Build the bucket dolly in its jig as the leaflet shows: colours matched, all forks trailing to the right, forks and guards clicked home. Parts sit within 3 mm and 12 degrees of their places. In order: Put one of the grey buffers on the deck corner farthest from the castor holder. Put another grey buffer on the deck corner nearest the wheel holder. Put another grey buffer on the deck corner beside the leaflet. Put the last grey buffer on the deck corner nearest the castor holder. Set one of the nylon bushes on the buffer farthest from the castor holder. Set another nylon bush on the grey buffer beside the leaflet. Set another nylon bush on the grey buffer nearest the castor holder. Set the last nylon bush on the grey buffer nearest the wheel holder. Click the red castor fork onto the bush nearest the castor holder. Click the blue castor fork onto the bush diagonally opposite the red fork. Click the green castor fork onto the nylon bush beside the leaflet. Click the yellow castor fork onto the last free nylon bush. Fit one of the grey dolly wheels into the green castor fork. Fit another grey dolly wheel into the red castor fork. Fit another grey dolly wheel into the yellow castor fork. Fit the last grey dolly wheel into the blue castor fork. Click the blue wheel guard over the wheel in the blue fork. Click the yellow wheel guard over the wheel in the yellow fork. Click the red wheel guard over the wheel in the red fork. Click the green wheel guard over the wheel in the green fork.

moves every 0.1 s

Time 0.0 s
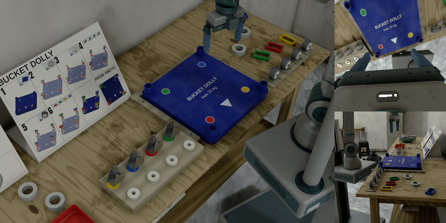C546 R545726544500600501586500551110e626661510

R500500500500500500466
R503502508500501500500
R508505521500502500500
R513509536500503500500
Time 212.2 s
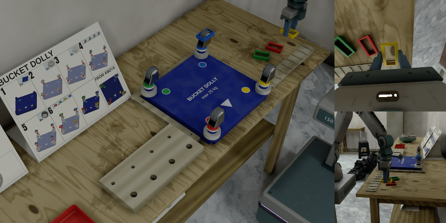C546 R627782639500600500573500568040e649670571

R487468471500521500500
R486473467499521500500
R484476464499521500500
R483478460500521500500
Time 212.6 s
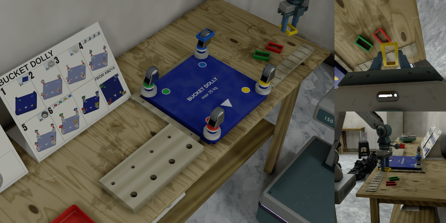C546 R621770626500600500590500544040e658665560

R481480458500521500500
R480481456500521500500
R480483455499522500500
R480485454499522500500
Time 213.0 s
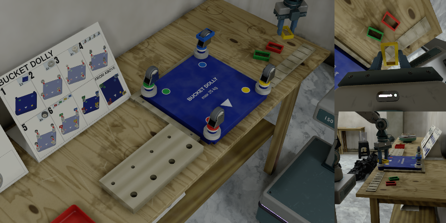C546 R614762609500600500599500517040e670662555

R479487453499521500500
R479489453500521500500
R480491454500522500500
R480493456500522500500
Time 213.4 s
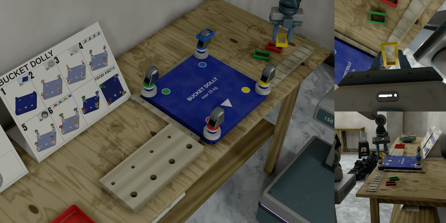C546 R606758592500600500600500491040e676662553

R481495458499521500500
R482496460499521500500
R484497463500522500500
R485499467500522500500
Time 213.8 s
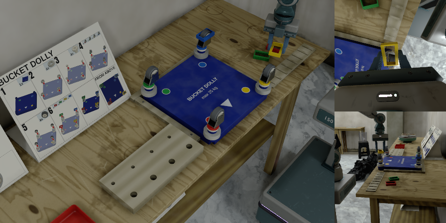C546 R598755574500600500591500459040e676662552

R486502470500521500500
R489504475500519500500
R491505479500516500500
R494507487499511500500
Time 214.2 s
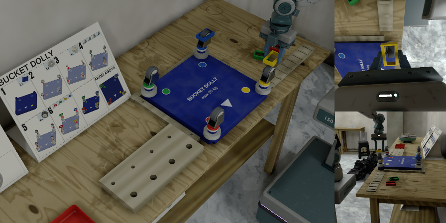C546 R593757563500600500577500436040e672662550

R497508494499506500500
R499506499
hold
hold
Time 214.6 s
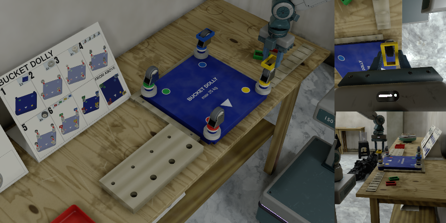C546 R592759561500600499574499432040e670662549

R500500500
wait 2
R500501499500501500500
R500502499
R500504500
R500506500
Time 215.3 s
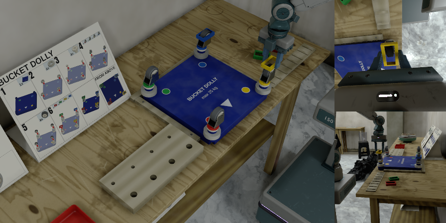C546 R592760561500600499573499432040e670662549

R500507500
R500506500
R500506500
R500506500
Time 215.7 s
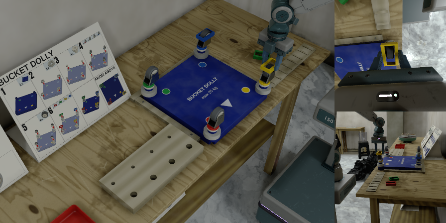C546 R592763561500600499573499432040e669662548

R500506500
R500506500
R500506501
hold
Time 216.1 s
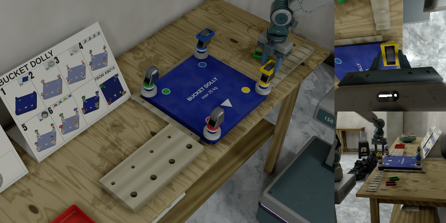C546 R592765561500600499573499432040e667662548

R500502500
R500502500
R500504500
R500505500
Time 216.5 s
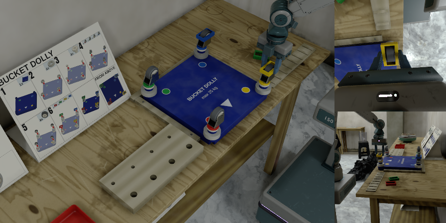C546 R592766561500600499573499432040e667663548

R500504500
R500502500
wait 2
R500507500
R500512500
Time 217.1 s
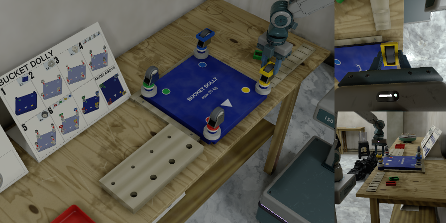C546 R592767561500600499573500432040e666663548

R501515500
R501517500
R500516500
R500514500
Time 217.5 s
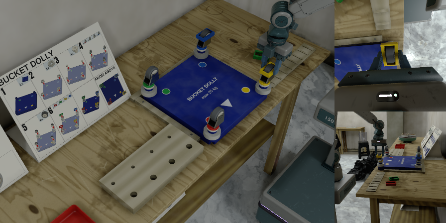C546 R592767561499600499573500432040e666663548

R500508500
R500502500
R500499500
R500498500
